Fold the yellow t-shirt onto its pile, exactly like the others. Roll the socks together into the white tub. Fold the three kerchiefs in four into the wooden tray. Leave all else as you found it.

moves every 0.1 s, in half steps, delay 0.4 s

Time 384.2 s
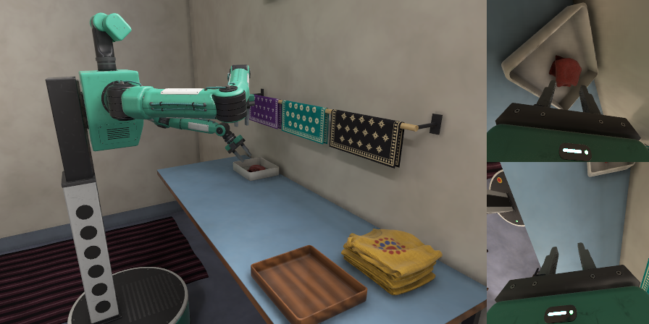C518 R499574599500600500589499546040e490537508 L504638693563576481572434478049e380586730

L449450491508516518500
L469468492505512512500
hold
hold
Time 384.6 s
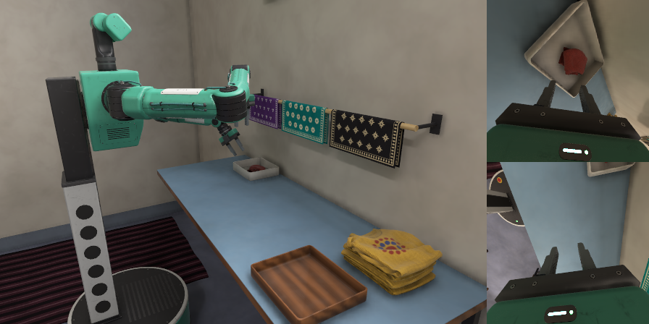C518 R499574599500600500589500546040e490537508 L493629691551583479576445467049e377578736

hold
L486478497508512502503
L475456494517524506500
L471444491521530507500e516456508
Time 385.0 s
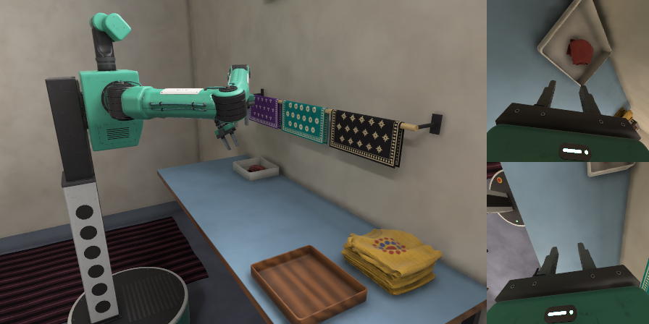C518 R499574599500600500589499546040e490537508 L486622690542588478578453458049e377573738

L474444489523532506500e521454505
L476444490523532506500
R498496500 L476444488521532507500
R499476506 L479442486521530507500
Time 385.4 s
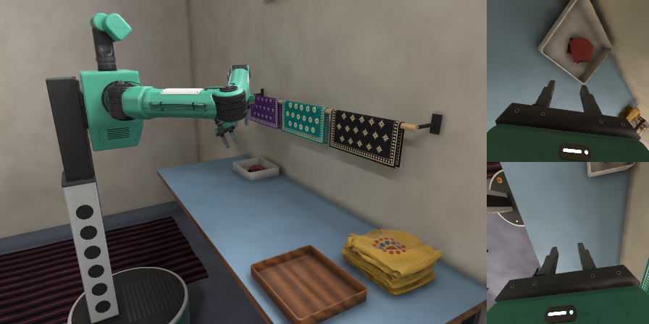C518 R499574599500600500589500546040e490537508 L484618690538590480575457449052e377570739

R498454514500500498503 L480442489523530508503
R499442518501500496500 L482440489523532508500
R501444519501500496500e506468524 L484442490521532507500
R503446519503500497500e503452521 L488442491521532505500
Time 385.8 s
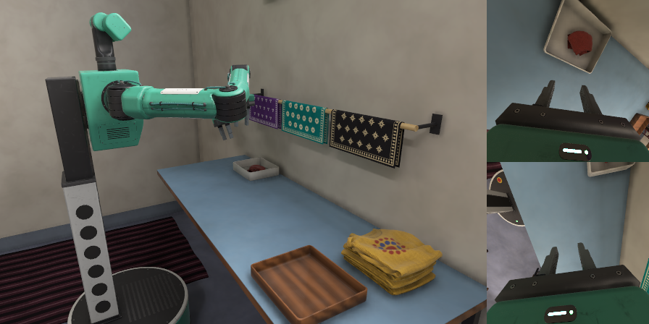C518 R499574599500600500589500546040e490537508 L479607687530595487562470427052e381561740

R505448520503500495500e501448521 L489440493521532505500
R508448518e501458521 L493438494523530508500
R510452519501500496503 L495440497521530507500
R511454521501502496500 L498438500515532506500e521454489
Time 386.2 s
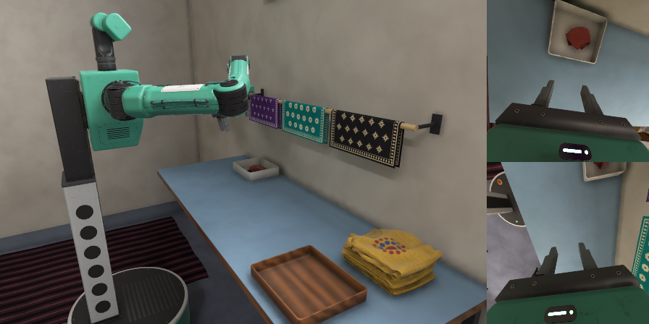C518 R500565602502600501589498546043e492531513 L476596685524597496547485413055e386552739

R511456523503502497500 L500436500509532504500e512458495
R511458523503500497500e500470525 L504430501505532503500e510460494
R513464522501500496500e498470524 L506430501503534503500
R514462524501500494500e497464526 L510422502505534503500
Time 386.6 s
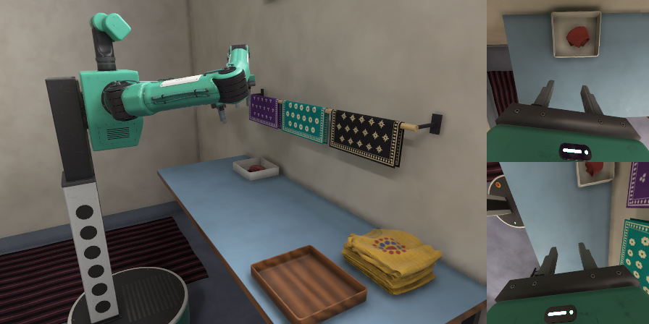C518 R502553607505600502589495546046e492522516 L474582684519598508524503403055e392543737

R514468524501500494503e496464524 L510426502505534503500
R515470522e496468524 L514426503505532503500
R515474522503500497504 L514428503505532503500
R516476525503500497500 L515430504505532503500
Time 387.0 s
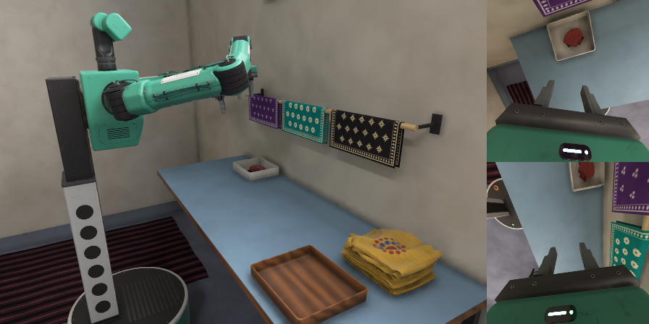C518 R505546611507600504589492545046e492516521 L475570684518598509503508400055e394534736

R516478525501500494500 L517434504505532503500e515454481
R518482525501500496500 L519440505505532503500e513452481
R518484527 L519446505505534503500e514454479
R522486526502500499500 L519456505505534503500e514464479
